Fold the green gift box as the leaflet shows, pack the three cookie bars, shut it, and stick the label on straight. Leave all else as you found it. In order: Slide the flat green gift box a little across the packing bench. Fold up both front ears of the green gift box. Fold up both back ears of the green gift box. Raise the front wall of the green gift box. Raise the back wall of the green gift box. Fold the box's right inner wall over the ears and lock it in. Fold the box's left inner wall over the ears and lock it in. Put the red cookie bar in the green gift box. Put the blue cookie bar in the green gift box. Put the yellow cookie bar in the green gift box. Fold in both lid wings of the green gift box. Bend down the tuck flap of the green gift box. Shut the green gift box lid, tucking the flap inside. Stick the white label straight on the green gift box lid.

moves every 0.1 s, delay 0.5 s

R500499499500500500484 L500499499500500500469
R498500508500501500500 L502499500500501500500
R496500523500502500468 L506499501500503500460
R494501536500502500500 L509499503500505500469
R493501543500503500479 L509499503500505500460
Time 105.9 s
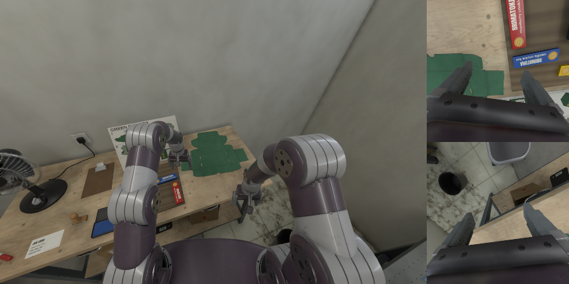C544 R536671324500600501400500501094e541552291 L453672376500600500400500501094e453568324

R492501546500503500500 L509498502500505500469
R491500546501503500479 L509498502501505500500
R491500546501503500500 L507498501
R492501546501503500485 L503499499500502500500
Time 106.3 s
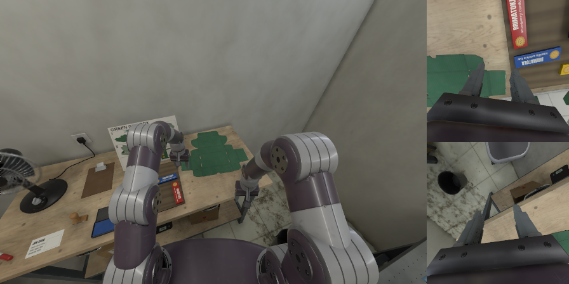C544 R534671335500600500400500504044e541554297 L455672377500600500400500506017e454569324

R492501544501503500500 L500499499
R493500539501503500500
R495500527 L500499499
R498500511
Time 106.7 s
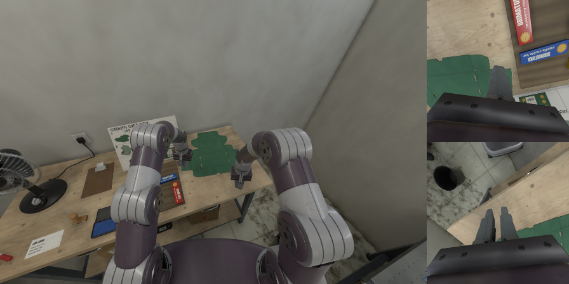C544 R530671355500600500400500509002e538561308 L458672378500600500401500511000e456569324

hold
R500498498
hold
hold
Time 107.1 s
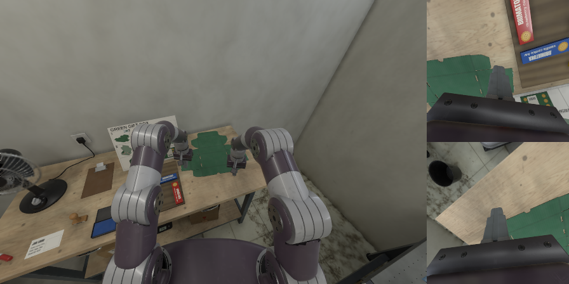C544 R528672368500600499401500512000e537569317 L458672377500600500401500512000e456569324

hold
hold
R500498499
hold
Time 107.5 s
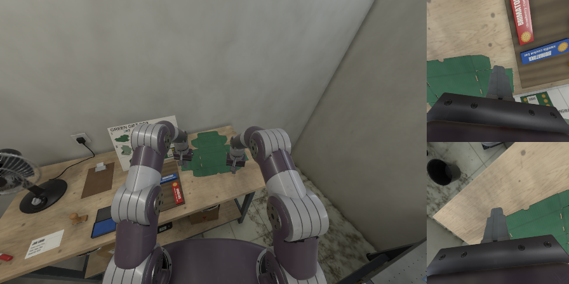C544 R528672369500600500401500512000e537569317 L458672378500600500401500512000e456569324

hold
hold
B501499501
B504494505
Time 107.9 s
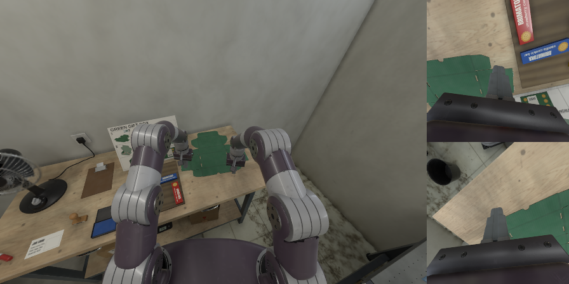C544 R528672369500600500401500512000e537569317 L458672378500600500401500512000e456569324

B510484513
B518474522
B525464530
L504500501500500500500 B531457536
B535451540
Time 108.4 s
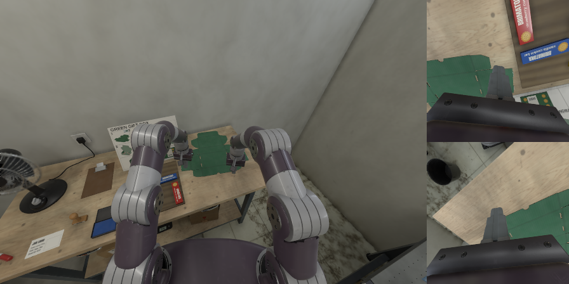C544 R528671369500600500401500512000e538569318 L458672378500600500401500512000e457569325

B538448543
B538448545
B537449544
B534453540
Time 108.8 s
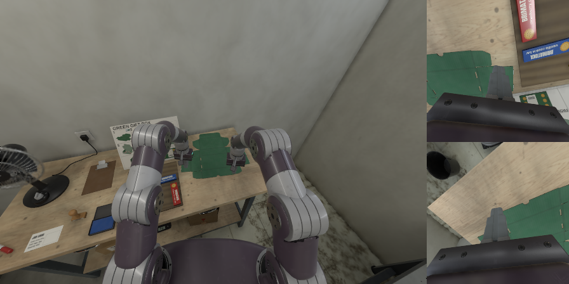C544 R528671370500600500401500512000e538569318 L459672378500600500401500512000e457569325

B530458535
B524466529
B517475521
B510485512
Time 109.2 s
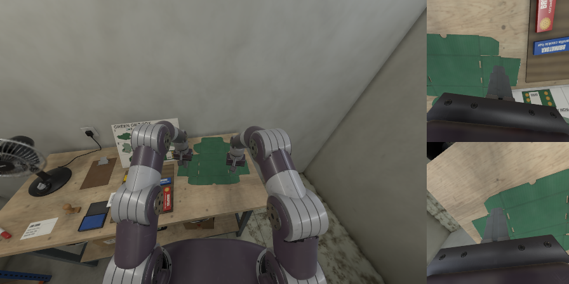C544 R528672369500600500401500512000e538569319 L458672378500600500401500512000e457569325

hold
hold
hold
hold
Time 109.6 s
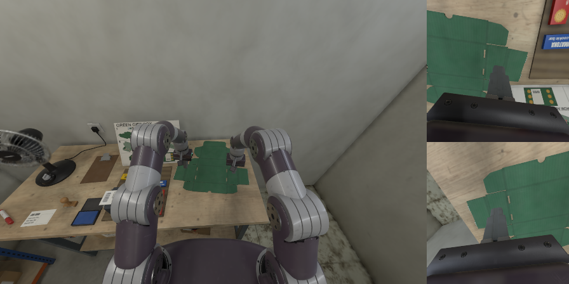C544 R527672369500600500401500512000e536569317 L458672377500600500401500512000e455569323

L502500501
hold
hold
hold
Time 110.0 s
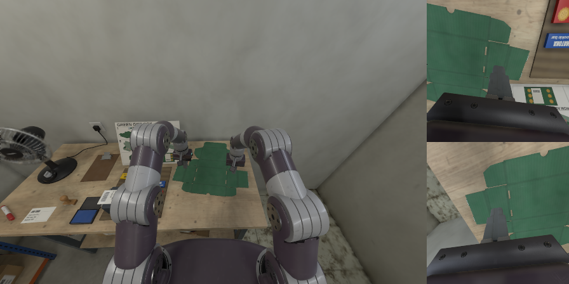C544 R528671369500600500401500512000e537568317 L458672377500600500401500512000e456569324

hold
hold
R501516499 L500517498
R502534500 L500535498
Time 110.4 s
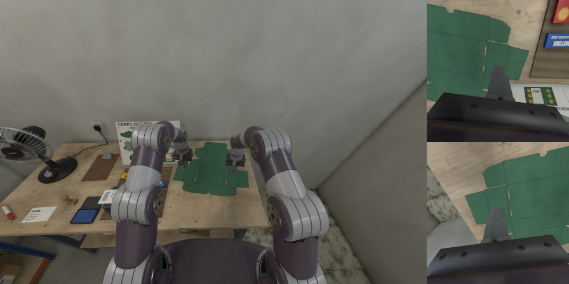C544 R528672369500600500401500512000e537569317 L458672377500600500401500512000e456569324

R502546501 L500547498
R502549500 L500549497
R502545499 L500545497
R501537498 L500538496
